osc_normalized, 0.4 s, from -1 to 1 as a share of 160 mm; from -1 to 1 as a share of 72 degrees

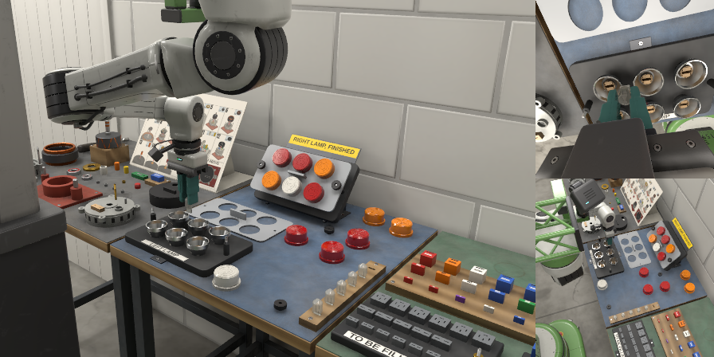R 579 398 104, 0 -1 -100, 1 -100 1, 18. Base. Camera -261 -526 613, 73 59 -35, 63 -78 2

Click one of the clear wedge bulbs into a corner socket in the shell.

[-0.043, 0.159, 0.008, 0.000, 0.000, 0.000, 1.00, 0.000, 0.000, 0.000]
